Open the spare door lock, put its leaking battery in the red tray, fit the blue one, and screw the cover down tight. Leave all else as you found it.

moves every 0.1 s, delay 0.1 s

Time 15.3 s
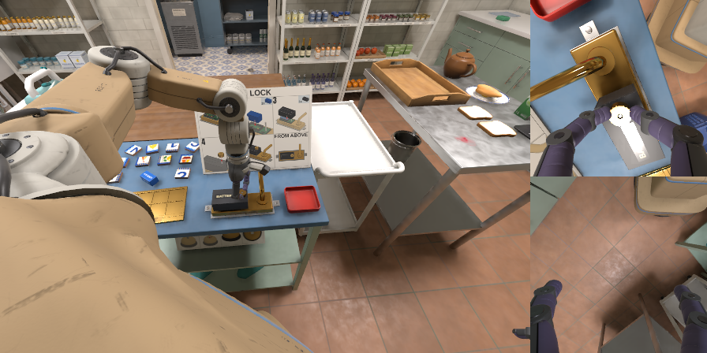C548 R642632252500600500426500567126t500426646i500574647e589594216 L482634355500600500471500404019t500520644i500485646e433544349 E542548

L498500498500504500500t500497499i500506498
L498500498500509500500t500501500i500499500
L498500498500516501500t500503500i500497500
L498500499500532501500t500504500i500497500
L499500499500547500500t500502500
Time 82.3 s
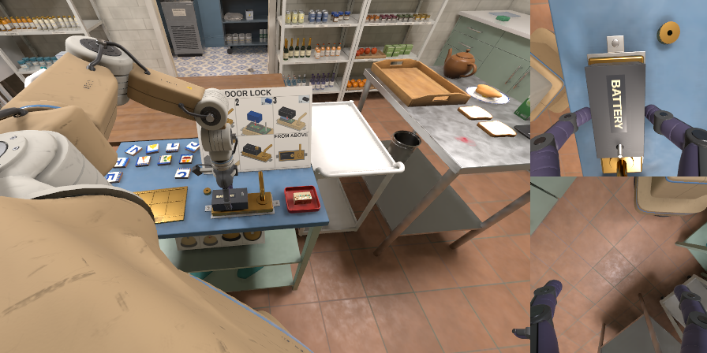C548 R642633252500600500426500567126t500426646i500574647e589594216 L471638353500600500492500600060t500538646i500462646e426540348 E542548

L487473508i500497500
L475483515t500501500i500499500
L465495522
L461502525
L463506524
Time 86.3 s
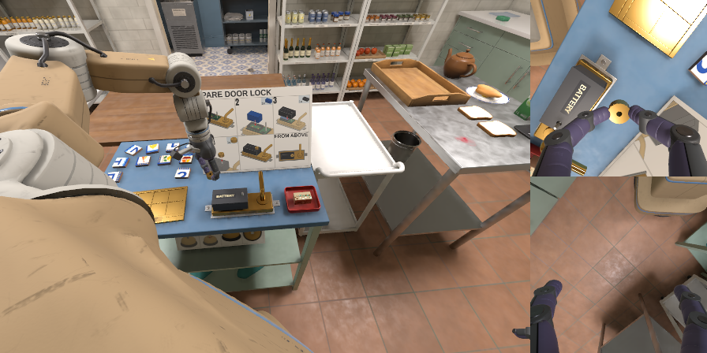C548 R642632252500600500426500567126t500426646i500574647e589594216 L457625365500600500425500566019t500519645i500483646e413537342 E542548

L520500490500452500500
L520500490500452499500
L520501490500452499500e514497506
L520501490499452500500
L520500490499451500500e518495506
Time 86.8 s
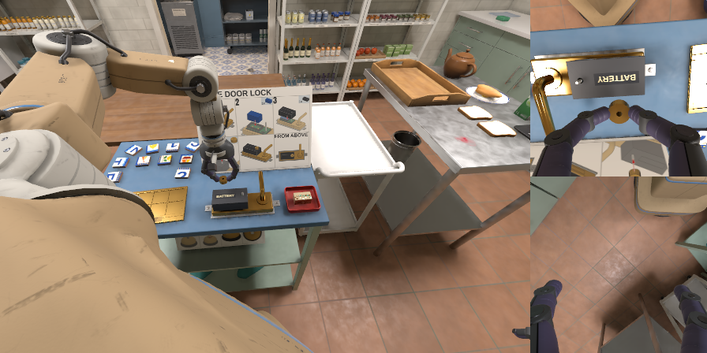C548 R642632252500600500426500567126t500426646i500574647e589595216 L468625360500600500401500484019t500519645i500483646e420537345 E542548

L519500490500452499500e516494505
L520500490501451499500
L519502490500452500500
L518506490499455500500
L513512493500468499500
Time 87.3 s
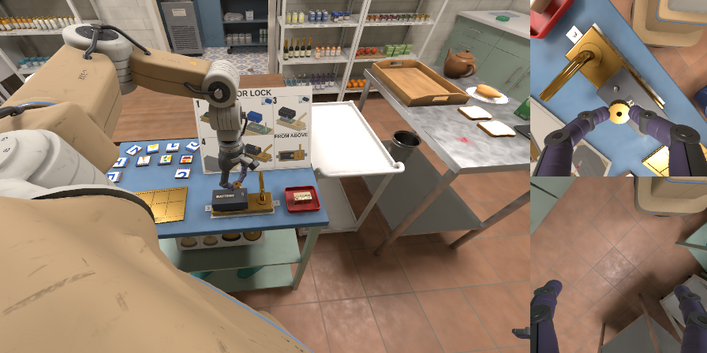C548 R642633252500600500426500567126t500426646i500574647e589595216 L478626356500600500450500414019t500519645i500483646e430536349 E542548

L506516496500484499500
L501511498500494499500
L500504499
L500501499
hold
hold
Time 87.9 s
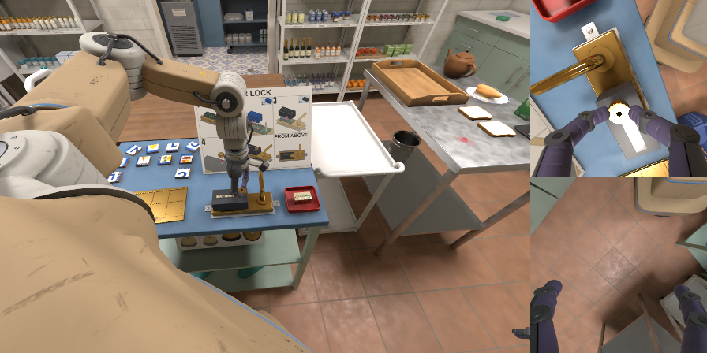C548 R642633252500600500426500567126t500426646i500574647e589595216 L481631354501600500471500404019t500519645i500483646e433539349 E542548

L500502499
L500504499
L500506500
L500506500
L499506499
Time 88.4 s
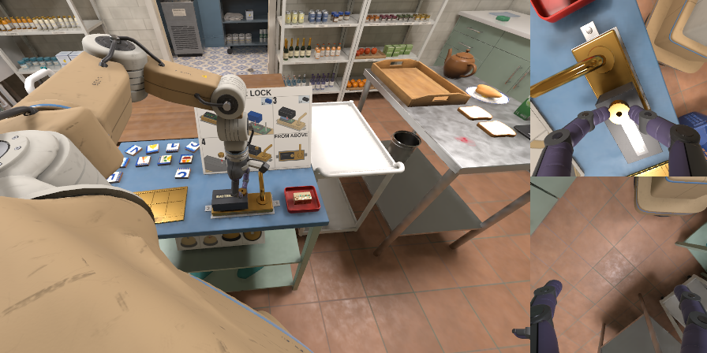C548 R642633252500600500426500567126t500426646i500574647e589595216 L481632355501600500471500404019t500519645i500483646e434540350 E542548

L499505499
L500503499
hold
hold
L500502499500523500500t500489496i500516494
L500502499500546500500t500488496i500517493e505495502
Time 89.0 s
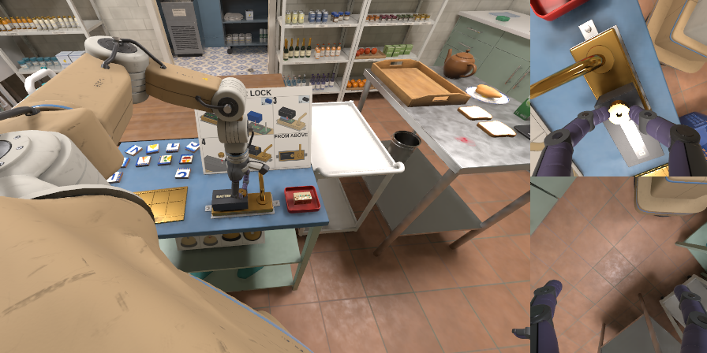C548 R642633252500600500426500567126t500426646i500574647e589595216 L481634355501600500471500404019t500519645i500483646e434541350 E542548

L500502499501555500500
L500502499501558500500
L500502499500558500500
L500502499500557500500
L499502499500558500500e504493500
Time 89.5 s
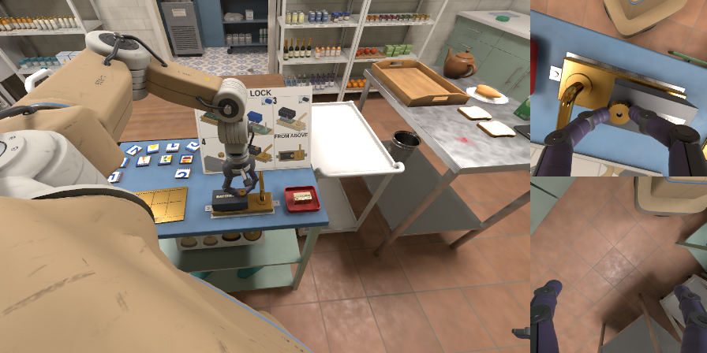C548 R642633252500600500426500567126t500426646i500574647e589595216 L481634355500600500405500468019t500519645i500484646e435539350 E542548

L499501499501558500500
L500501499501556500500
L500502500500557500500
L500502500500558500500
L500501500501556500500
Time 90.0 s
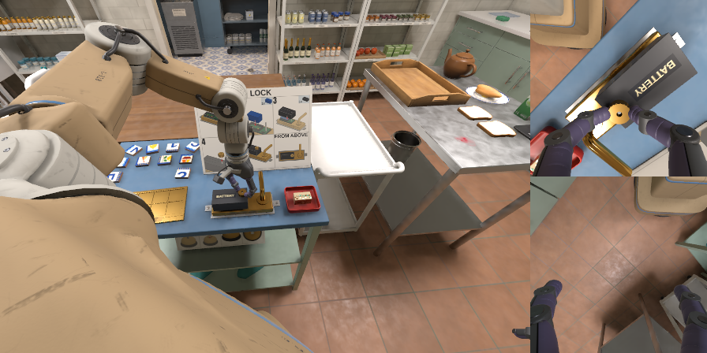C548 R642633252500600500426500567126t500426646i500574647e589595216 L481634354500600500425500566019t500519645i500484646e436536350 E542548

L500501500501557500500
L500502500500558500500
L500501500500557500500
L500501499501557500500e501502500
L500501499501557500500
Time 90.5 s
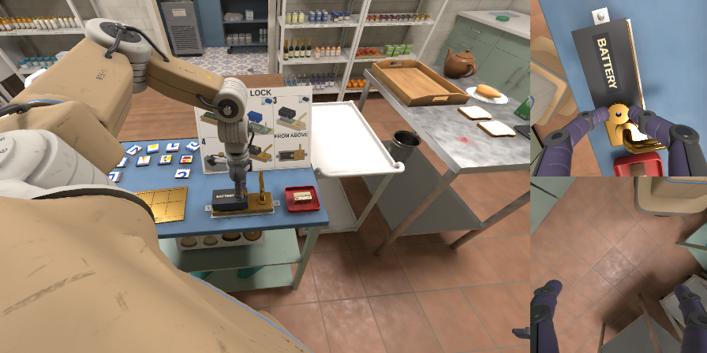C548 R642633252500600500426500567126t500426646i500574647e589595216 L481634355500600500530500596019t500518645i500483646e436535350 E542548

L500501499500557500500
L500501499500558500500
L500501499500556500500e500505500
L500501499500556500500
L500501499500557500500
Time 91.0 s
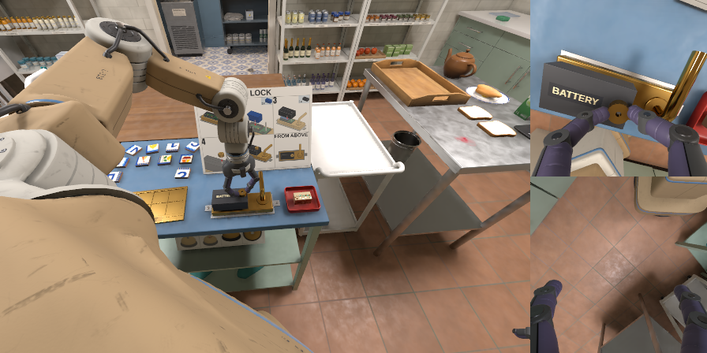C548 R642632252500600500426500567126t500426646i500574647e589594216 L481634354500600500594500533019t500518645i500483646e436536350 E542548

L500501499501558499500
L500501499500556499500
L500501499500557500500
L500501499500557500500
L500501499500557500500
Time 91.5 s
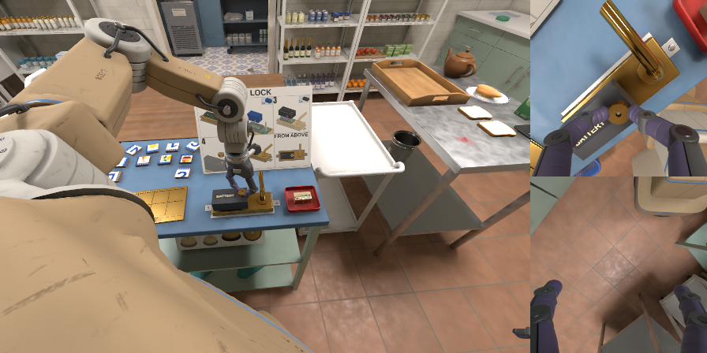C548 R642632252500600500426500567126t500426646i500574647e589594216 L481633354500600500576500435019t500518645i500483646e436535350 E542548

L500501499500553500500
L500501499500533500500
L500501499500513500500
hold
hold
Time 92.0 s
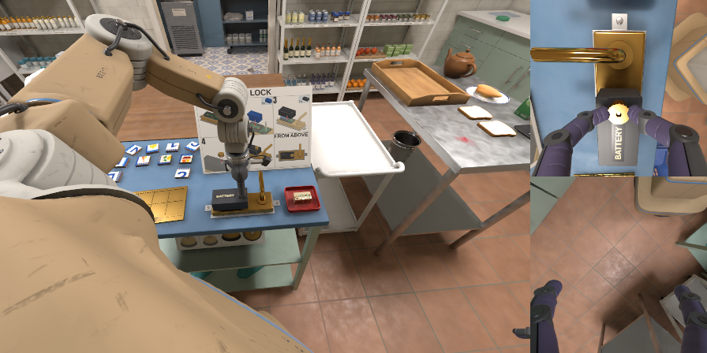C548 R642632252500600500426500567126t500426646i500574647e589594216 L481633354500600500514500401019t500518645i500483646e437534350 E542548

L500501499500498500500t500491497i500514495
L500501499500496500500t500497499i500505499
L500501499500491500500t500501500i500499500
L500501499500484500500t500503500i500497500
L500502499501469500500t500504500i500496500
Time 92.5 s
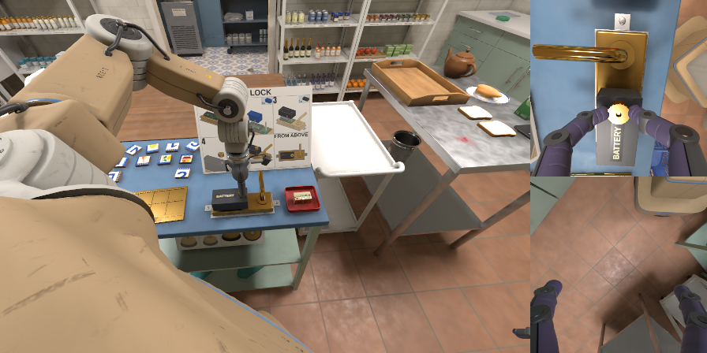C548 R642632252500600500426500567126t500426646i500574647e589594216 L481633354500600500521500402021t500519645i500482646e437534350 E542548

L499501499501455500500
L499501499500449500500
L499501499500446500500t500501500i500499500
L499501499500446500500t500501500i500498500
L499500499500447500500t500502500e498502499
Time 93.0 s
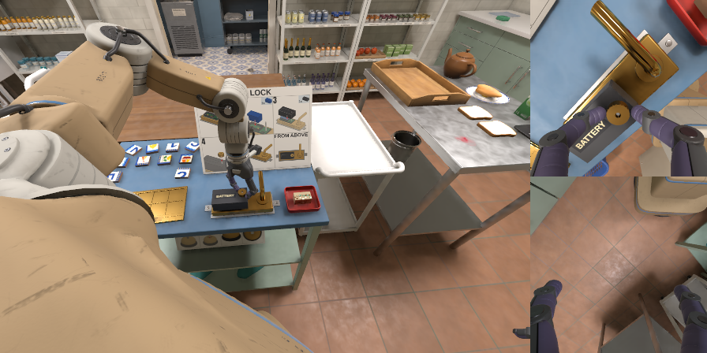C548 R642632252500600500426500567126t500426646i500574647e589594216 L481634354500600500584500445028t500523646i500478646e436537350 E542548

L500500499500447500500
L500501499500447500500
L500501499500446500500i500499500
L499501499500447500500e499502500
L499501499500447500500
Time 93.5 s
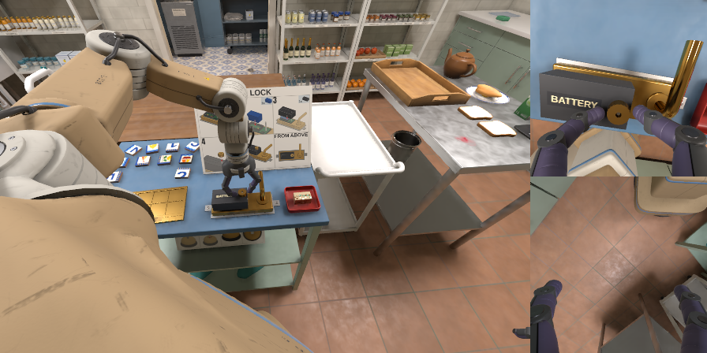C548 R642632252500600500426500567126t500426646i500574647e589594216 L481634354500600500592500539032t500525646i500476646e435539350 E542548

L500500499500447500500
L500500499500447500500
L499501499500447500500
L499501499500448500500e502501501
L500501499500447500500
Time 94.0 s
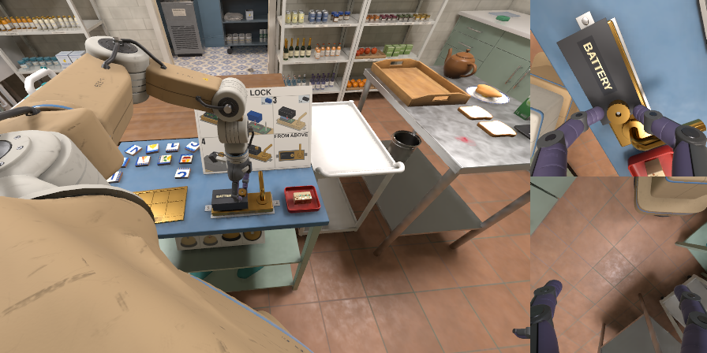C548 R642632252500600500426500567126t500426646i500574647e589594216 L481634354500600500518500598033t500525646i500476646e434541350 E542548

L500500499500446500500
L499500499500446500500
L499501499500447500500
L500501499500447500500
L500501499500447500500
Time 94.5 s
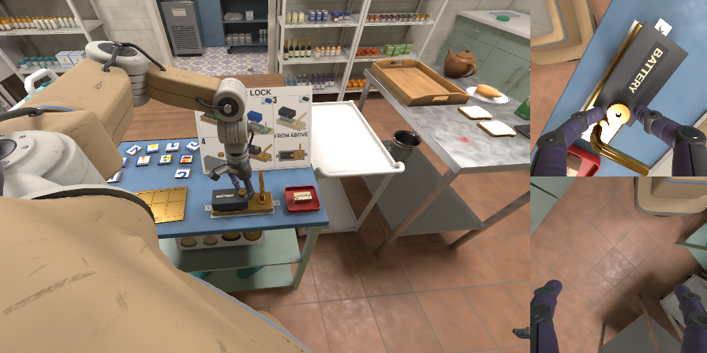C548 R642632252500600500426500567126t500426646i500574647e589594216 L481634354500600500421500562033t500525646i500476646e433543349 E542548

L500500499500448500500e500499500
L499501498500447500500
L500500498500446500500
L500501499500447500500e500499500
L500501500500451499500
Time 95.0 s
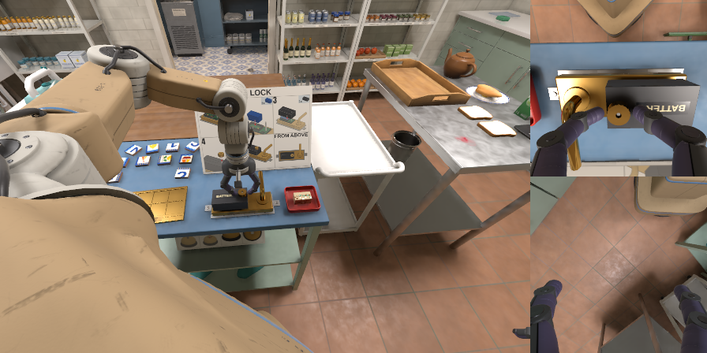C548 R642632252500600500426500567126t500426646i500574647e589594216 L481634354500600500402500479033t500525646i500476646e433544349 E542548

L500500499500468499500
hold
hold
hold
L499501499500500500500t500496500i500504500
hold
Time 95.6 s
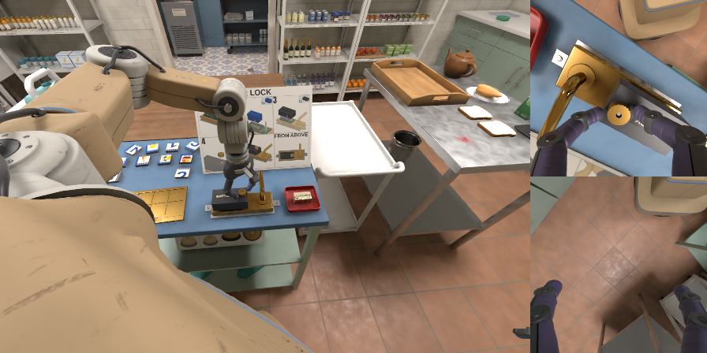C548 R642632252500600500426500567126t500426646i500574647e589594216 L481634354500600500423500437033t500525646i500476646e433543349 E542548

Li500504500
Lt500496500i500504500
Li500504500
Lt500496500i500504500
Lt500498500i500504499
Lt500494498i500511496
Lt500489495i500518492
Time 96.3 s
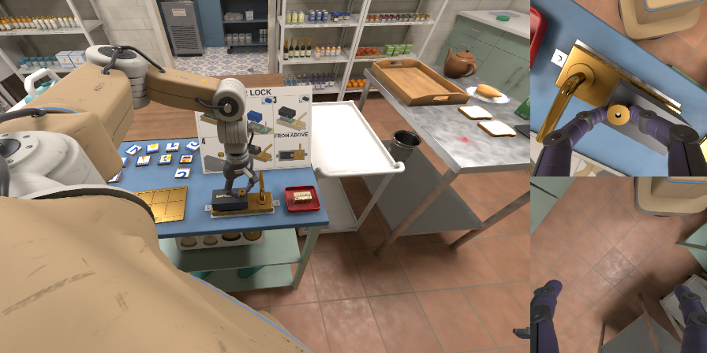C548 R642632252500600500426500567126t500426646i500574647e589594216 L481634354500600500423500437022t500519646i500481647e433543349 E542548

Lt500488495i500519492
L500500499500512500500t500487495i500519493e503495501
L500500499500534500500
L500500499500549500500
L500500499500554500500
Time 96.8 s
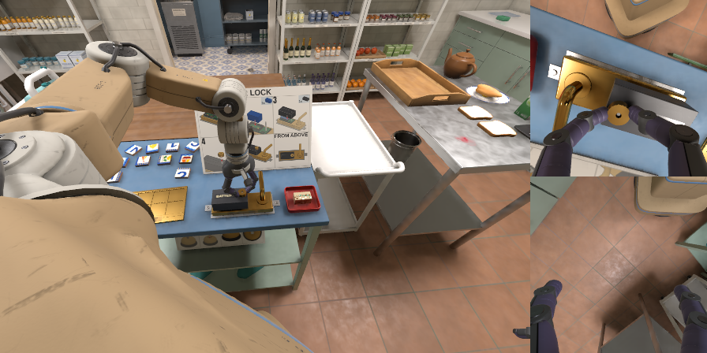C548 R642632252500600500426500567126t500426646i500574647e589594216 L481634354500600500407500464019t500518645i500482646e434542349 E542548

L500500499500555500500
L500500499501555500500
L500500499501555500500e503495501
L500500499500555500500
L500500499500554500500
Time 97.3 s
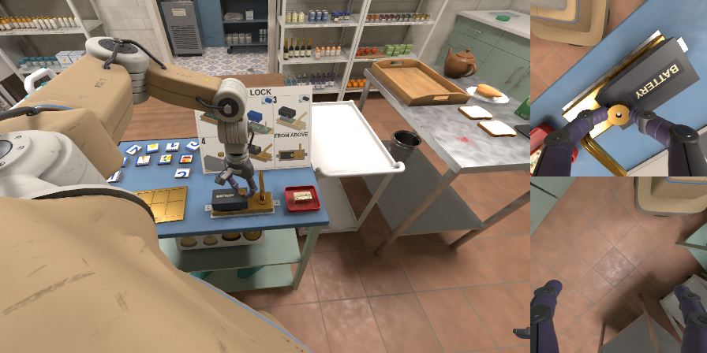C548 R642632252500600500426500567126t500426646i500574647e589594216 L481634354500600500427500568019t500518645i500483646e434540350 E542548

L500500499500554500500
L500500499500555500500e504494501
L500500499501554500500
L500500499501556500500
L500500499500556500500
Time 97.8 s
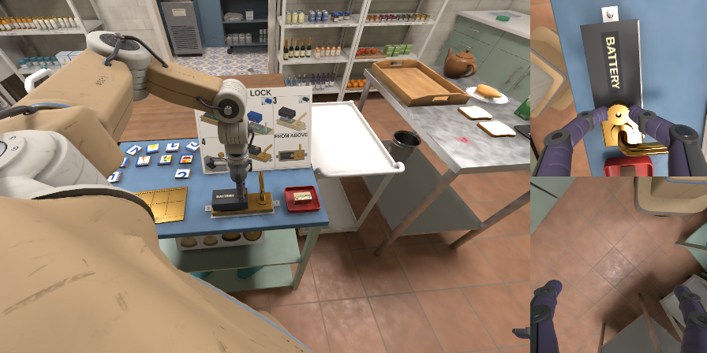C548 R642633252500600500426500567126t500426646i500574647e589594216 L481634354500600500508500600019t500518645i500482646e435539350 E542548

L500500499500554500500
L500500499500555500500e503494501
L500500499501555500500
L500500499501554500500
L500500499500555500500
